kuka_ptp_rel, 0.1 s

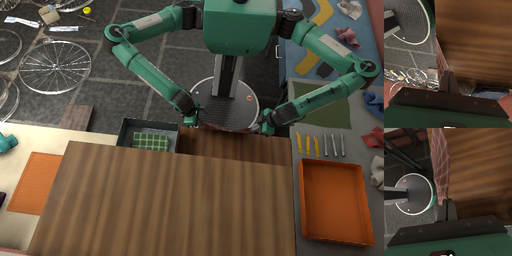R joints 110 41 -117 107 -64 54 -36, 556 -121 174, -4 39 -92, 100 -1 -4, 2. L joints 95 46 -97 105 111 -64 140, 561 123 186, -6 -47 -88, 100 -6 -4, 2. Torso joints 579. Base. Camera 1161 -70 1277, -46 -7 -88, -13 99 -1

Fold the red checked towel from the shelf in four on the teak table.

R: PTP_REL {A1 -0.82, A2 -1.09, A3 0.19, A4 -2.33, A5 -0.50, A6 0.14, A7 -1.03}
R: GRIP(1.0)
L: PTP_REL {A1 -0.69, A2 -1.09, A3 0.13, A4 -2.42, A5 -0.61, A6 0.33, A7 -0.72}
L: GRIP(0.0)
